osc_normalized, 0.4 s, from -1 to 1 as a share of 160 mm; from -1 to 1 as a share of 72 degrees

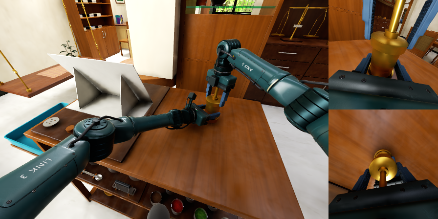R 615 -244 113, 0 0 -100, -90 -43 0, 73. L 614 -242 50, 45 -88 -17, -89 -45 0, 62. Base. Camera 116 -3 442, 79 -3 -61, -3 -100 0

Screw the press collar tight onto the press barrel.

[-0.006, 0.000, -0.001, 0.001, -0.002, -0.281, -0.24, 0.000, 0.000, 0.000, 0.000, 0.000, 0.000, 0.05, 0.000, 0.000, 0.000]
